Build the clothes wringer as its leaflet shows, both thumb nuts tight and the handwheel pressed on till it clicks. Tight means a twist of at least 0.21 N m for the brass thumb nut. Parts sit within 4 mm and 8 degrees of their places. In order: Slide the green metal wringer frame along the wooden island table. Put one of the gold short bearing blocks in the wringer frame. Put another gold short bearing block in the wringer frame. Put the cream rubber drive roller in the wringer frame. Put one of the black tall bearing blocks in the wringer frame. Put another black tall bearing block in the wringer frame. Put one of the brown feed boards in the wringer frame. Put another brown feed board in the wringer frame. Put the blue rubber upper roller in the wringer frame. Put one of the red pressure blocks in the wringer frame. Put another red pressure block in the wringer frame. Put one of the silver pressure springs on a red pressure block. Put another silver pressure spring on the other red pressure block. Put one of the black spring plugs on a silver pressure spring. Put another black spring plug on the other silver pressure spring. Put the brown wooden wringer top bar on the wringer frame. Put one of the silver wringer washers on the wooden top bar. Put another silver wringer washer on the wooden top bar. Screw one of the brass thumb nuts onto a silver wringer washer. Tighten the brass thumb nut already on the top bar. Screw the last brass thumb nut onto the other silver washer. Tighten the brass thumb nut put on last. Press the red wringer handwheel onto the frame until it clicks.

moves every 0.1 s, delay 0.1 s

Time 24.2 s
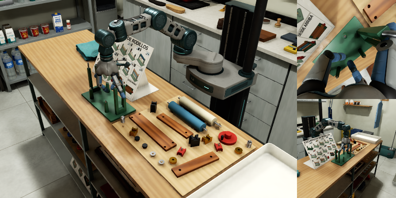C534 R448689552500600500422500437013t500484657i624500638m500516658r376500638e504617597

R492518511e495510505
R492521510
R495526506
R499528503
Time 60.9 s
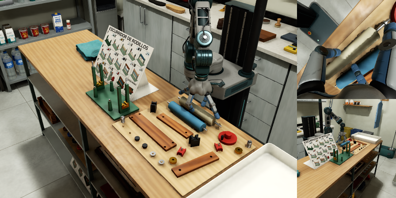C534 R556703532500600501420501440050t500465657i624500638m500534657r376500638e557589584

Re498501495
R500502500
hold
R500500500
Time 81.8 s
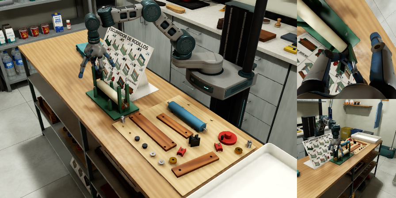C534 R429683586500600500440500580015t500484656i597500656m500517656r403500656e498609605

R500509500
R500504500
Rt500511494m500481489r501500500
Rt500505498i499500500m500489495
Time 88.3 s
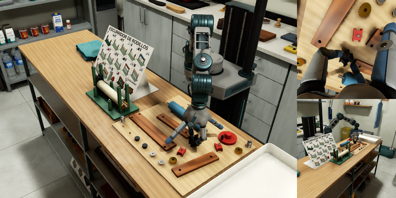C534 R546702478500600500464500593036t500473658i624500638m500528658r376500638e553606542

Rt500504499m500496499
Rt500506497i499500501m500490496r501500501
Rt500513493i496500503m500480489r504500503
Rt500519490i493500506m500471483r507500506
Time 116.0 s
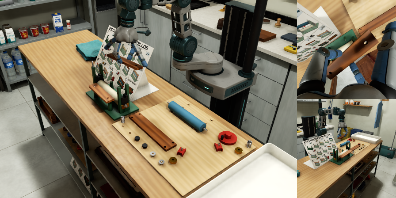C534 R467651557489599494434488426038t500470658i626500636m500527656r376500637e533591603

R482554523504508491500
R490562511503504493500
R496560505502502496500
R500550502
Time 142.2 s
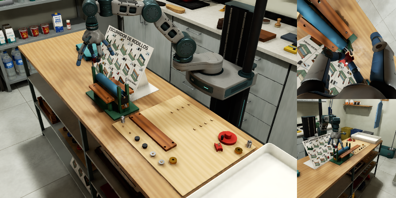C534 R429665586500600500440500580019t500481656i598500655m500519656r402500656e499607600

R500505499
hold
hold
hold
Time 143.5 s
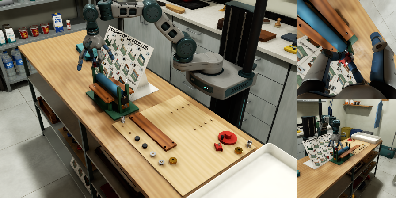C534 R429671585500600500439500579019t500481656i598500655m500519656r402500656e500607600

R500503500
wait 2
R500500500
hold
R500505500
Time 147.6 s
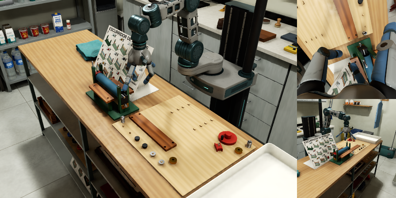C534 R490669537500600501413499549040t500471657i624500638m500529657r376500638e541591586

R549514461500488499500
R549514460500488499500
R549514460500488500500
R550515460500489500500
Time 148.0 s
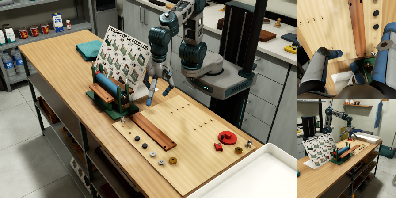C534 R511675520500600500406500533040t500471657i624500638m500529657r376500638e548591578

R549514460499489500500
R549514460499489499500
R549514461500489499500
R549515460499489500500
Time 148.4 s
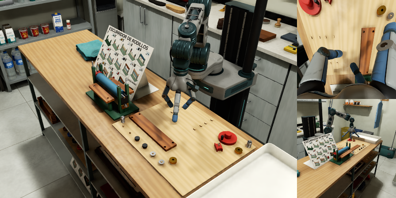C534 R532681503500600501401500517040t500471657i624500638m500529657r376500638e554592567

R549515460499490500500
R549514461499491500500
R549514460499491500500
R546516462499492500500
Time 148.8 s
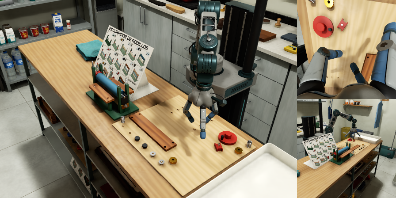C534 R553687486500600501400500502040t500471657i624500638m500529657r376500638e562596552

R538519469499493500500
R526521479499495500500
R512518490
R503513497
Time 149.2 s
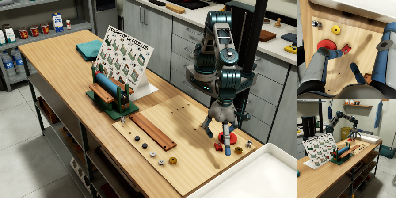C534 R570695472499600500400499492040t500471657i624500638m500529657r376500638e570602539

R500507500
R500503500
hold
hold
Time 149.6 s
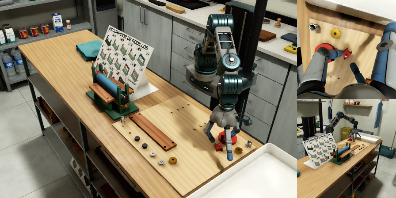C534 R571699471499600500400499492040t500471657i624500638m500529657r376500638e571604537

hold
R499508501500499499500
R500515501
R500518501501499500500
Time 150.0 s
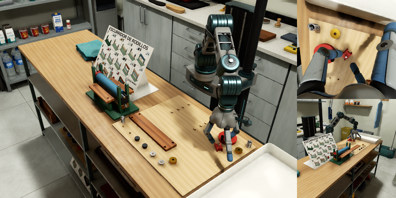C534 R571702472500600500400500491040t500471657i624500638m500529657r376500638e570604537

R500516500
R500513500
R500510501
R500505501
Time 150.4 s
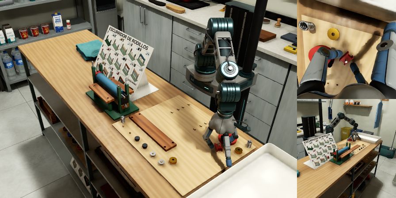C534 R571708472500600501400500490040t500471657i624500638m500529657r376500638e570606534

R500501500
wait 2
Rt500512500m500488500
Rt500504498i499500501m500493497r501500501
Rt500503500i499500500m500496500r501500500
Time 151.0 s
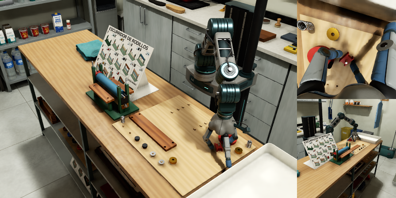C534 R571709472500600501400500490035t500474658i624500638m500527658r376500638e570607534

Rt500504500m500496500r500500499
Rt500503501i501500499m500498501r499500499
Rt500504500m500496500
Rt500504498i500500501m500493497r500500501
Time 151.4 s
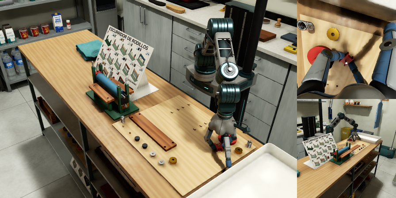C534 R571709472500600500400500490023t500479658i624500638m500521657r376500638e570607534

Rt500512493i495500505m500482490r505500505
Rt500518490i493500506m500472483r507500506
Rt500518490i493500506m500472483r507500506
Ri493500505r507500505
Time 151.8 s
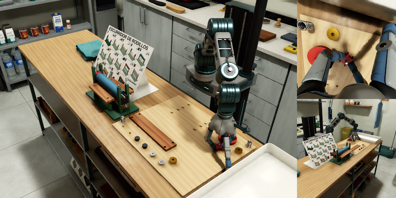C534 R571709472500600501400500490019t500481656i621500641m500519657r379500641e570607534

Ri493500505r507500505
Rt500517491i493500505r507500505
Ri493500505r507500505
Ri493500505r507500505
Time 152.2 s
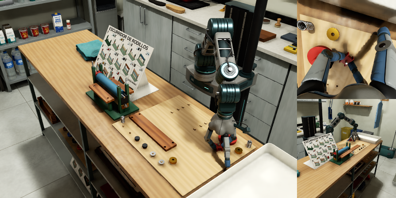C534 R571709472500600501400500490019t500481656i612500647m500519657r388500647e570607534

R499493501i493500504r507500504
R496481502500501500500i495500503r506500503
R486471508500503500500
R471469518500507500500i496500502m500472483r505500502
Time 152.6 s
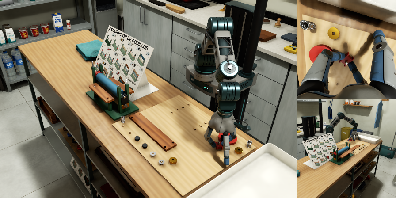C534 R571705472500600500400500491019t500481656i604500653m500519657r396500653e570605535

R458470526500511500500r505500503
R452471530500513499500
R451473531501514499500i497500501
R450473531501514500500
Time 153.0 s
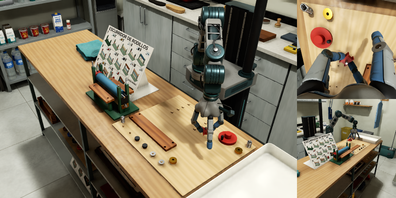C534 R555692482500600499400500505019t500481656i601500655m500519657r401500656e562598548

R450473531501514500500i497500501
R451473531501515500500
R451473531501515500500r499500499
R450473531501515500500
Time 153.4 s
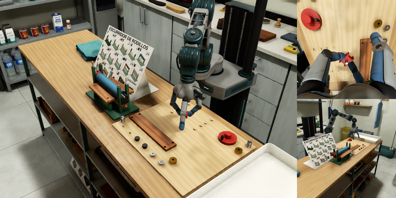C534 R533681495501600500403501526019t500481656i597500656m500519657r402500656e555594560

R450473531500515501500
R450474531500515501500r501500500
R450474531500515501500e482499518
R450475531498515502500
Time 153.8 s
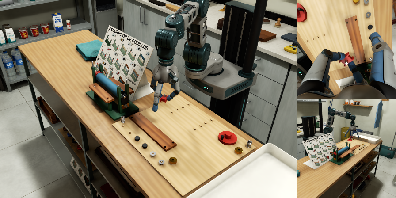C534 R512669508500600499412500547019t500481656i597500656m500519657r402500655e549592570

R449478532497515503500
R449482533497515504500
R447488533497515503500
R446493533498514503500
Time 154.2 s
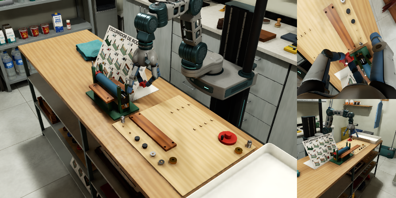C534 R490660522496600496424500565019t500481656i597500656m500519657r403500656e542592577

R451499530500512500500
R461505523504510495500
R474514515505507493500
R488523507
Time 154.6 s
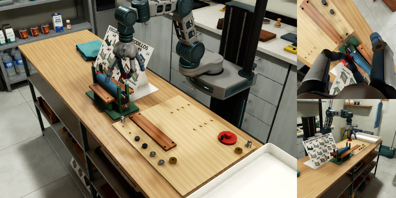C534 R470658534497600497437500578019t500481656i597500656m500519657r403500656e530594578

R498523501
R502516500
R501509499
R500503500
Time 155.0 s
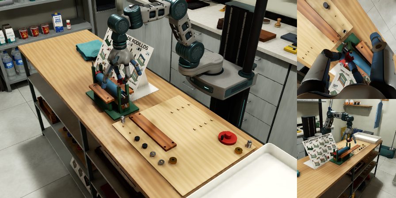C534 R467667536500600500440500580019t500481656i597500656m500519657r403500656e526596577

R500501500
hold
hold
hold
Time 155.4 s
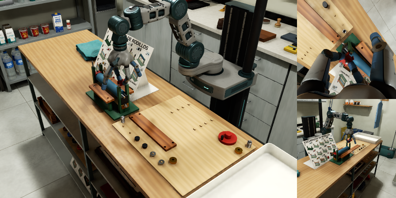C534 R467668536500600500439500580019t500481656i597500656m500519657r403500656e526596577

hold
R501501499
R501503499t500516492m500471482
R501504500
R500505500
R500505500
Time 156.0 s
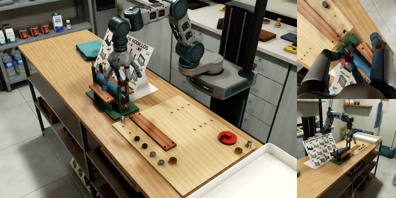C534 R467670536500600500439500580019t500481656i597500656m500519657r403500656e526596577

R500505500
R500505500
R500504500
hold
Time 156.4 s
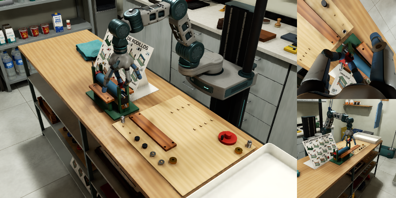C534 R467672536500600500439500580019t500481656i597500656m500519657r403500656e526597577

hold
hold
R500510500
R500519500
R500519500
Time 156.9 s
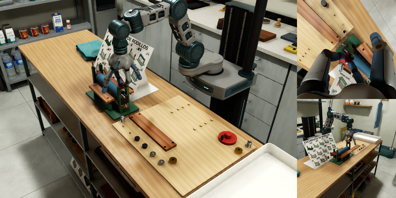C534 R467674536500600500439500580019t500481656i597500656m500519657r403500656e525597576

R500514500
R500507500
R500503500
hold
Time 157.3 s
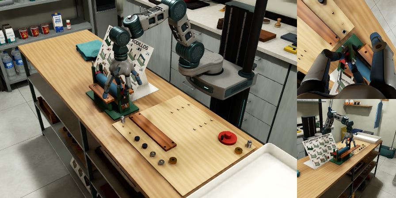C534 R467680536500600500439500580019t500481656i597500656m500519657r403500656e524597576

hold
Rt500512494m500478487
Rt500504498m500492496
Rt500499500m500501500
Rt500497500m500503500
Rt500495500m500505500
Rt500493500i513500493m500507500r488500493
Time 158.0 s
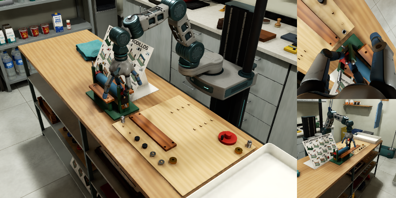C534 R467680536500600500439500580025t500478657i597500656m500522657r403500656e524597576

Ri515500492r485500492
Rt500497501i519500489r481500488
R500498500i516500489r485500489
R500486500i512500491r489500491
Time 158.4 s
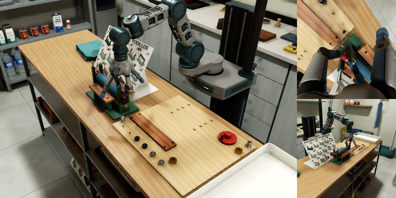C534 R467680536500600500439500580037t500472657i614500646m500528657r386500646e524597576

R500472500i507500494r493500495
R501462501501500500500r497500498
R500461497500500500500i502500498r498500498
R501477479498500503500
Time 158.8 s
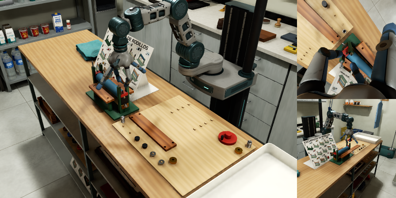C534 R467667536500600500439500580038t500472658i623500639m500528657r377500639e526596577

R501498462497499505500
R501520453r499500499
R500535457501501499500
R499543473503501497500
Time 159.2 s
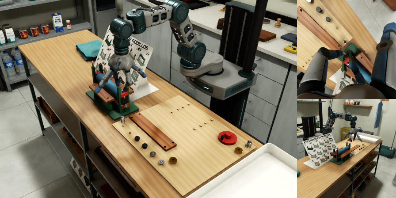C534 R467669520496600497439500579038t500472658i624500638m500528657r376500638e526599570

R500543488503500497500
R500533497501500498500
R500520500
R500509501
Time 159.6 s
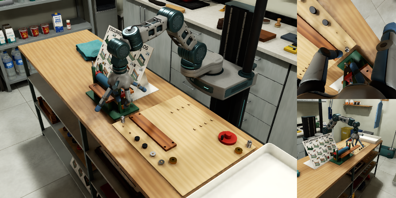C534 R467685515500600501439499580038t500472658i624500638m500528657r376500638e521605561

R500503501
hold
hold
R500500500
